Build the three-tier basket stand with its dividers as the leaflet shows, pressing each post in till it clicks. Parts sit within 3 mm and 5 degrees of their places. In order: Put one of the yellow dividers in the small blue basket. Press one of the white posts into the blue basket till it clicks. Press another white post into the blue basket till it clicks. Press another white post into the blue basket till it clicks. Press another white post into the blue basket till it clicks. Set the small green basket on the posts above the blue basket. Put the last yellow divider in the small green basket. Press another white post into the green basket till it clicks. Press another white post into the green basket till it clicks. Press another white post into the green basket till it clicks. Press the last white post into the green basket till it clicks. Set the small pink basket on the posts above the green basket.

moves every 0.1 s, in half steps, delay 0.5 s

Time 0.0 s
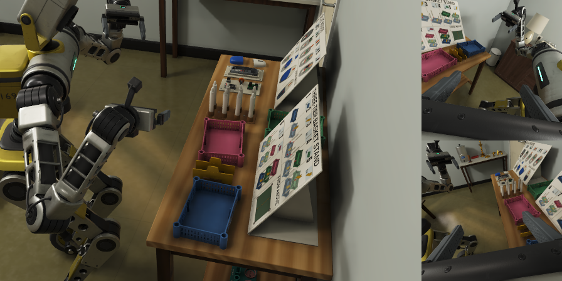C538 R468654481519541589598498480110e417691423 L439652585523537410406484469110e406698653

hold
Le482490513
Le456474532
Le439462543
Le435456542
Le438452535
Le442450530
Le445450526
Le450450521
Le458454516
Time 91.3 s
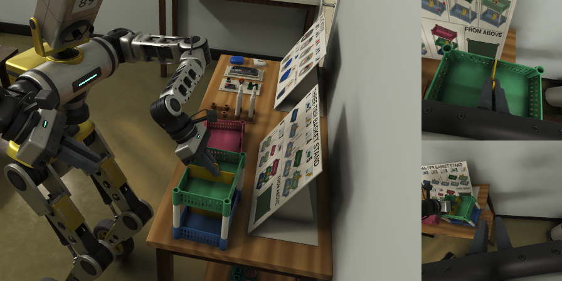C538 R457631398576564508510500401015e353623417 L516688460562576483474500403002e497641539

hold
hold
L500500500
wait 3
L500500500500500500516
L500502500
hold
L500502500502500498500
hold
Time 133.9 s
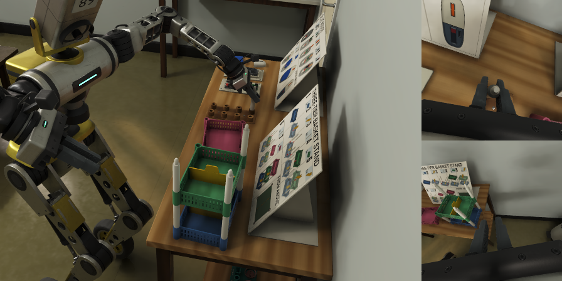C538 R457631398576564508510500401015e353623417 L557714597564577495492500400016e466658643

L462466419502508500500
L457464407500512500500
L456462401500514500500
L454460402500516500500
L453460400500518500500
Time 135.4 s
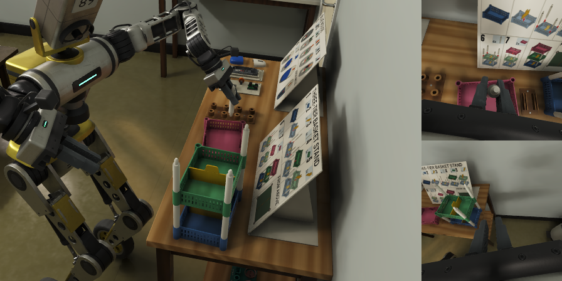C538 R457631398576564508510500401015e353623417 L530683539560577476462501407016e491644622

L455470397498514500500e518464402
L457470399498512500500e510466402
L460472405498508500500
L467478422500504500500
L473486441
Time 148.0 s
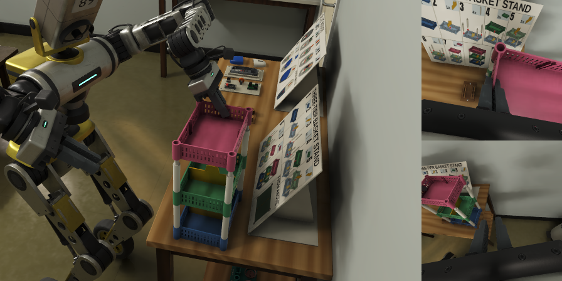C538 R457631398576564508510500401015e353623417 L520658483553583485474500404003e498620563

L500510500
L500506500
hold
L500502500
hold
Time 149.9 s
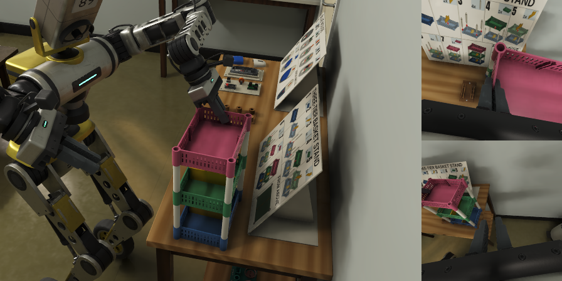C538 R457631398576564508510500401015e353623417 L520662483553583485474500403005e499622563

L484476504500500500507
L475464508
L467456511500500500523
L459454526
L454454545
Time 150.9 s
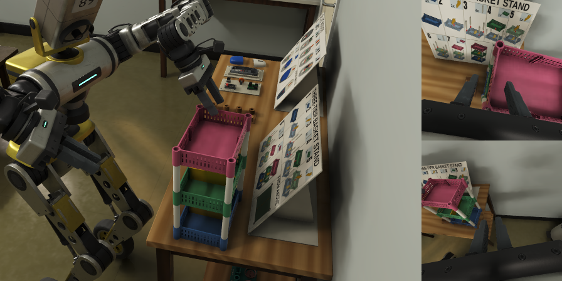C538 R457631398576564508510500401015e353623417 L512651488554583485474500403050e496616567

hold
hold
hold
hold
hold
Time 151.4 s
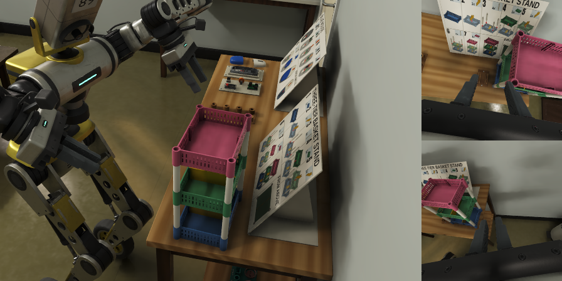C538 R457631398576564508510500401015e353623417 L502647504554583485474500403050e496614579

hold
hold
hold
hold
hold
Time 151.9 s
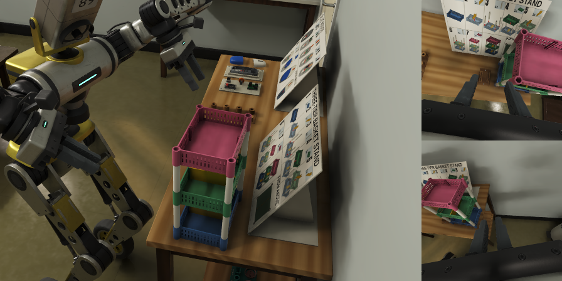C538 R457631398576564508510500401015e353623417 L501647504554583485474500403050e496614579

hold
hold
hold
hold
hold
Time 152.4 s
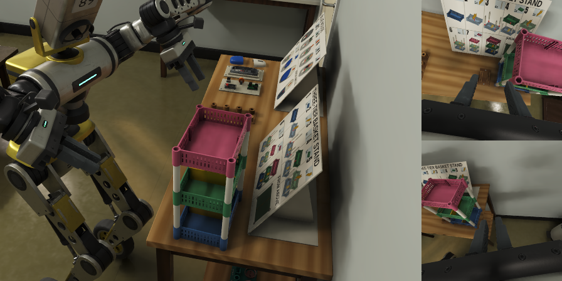C538 R457631398576564508510500401015e353623417 L501647504554583486474500403050e496614579

done
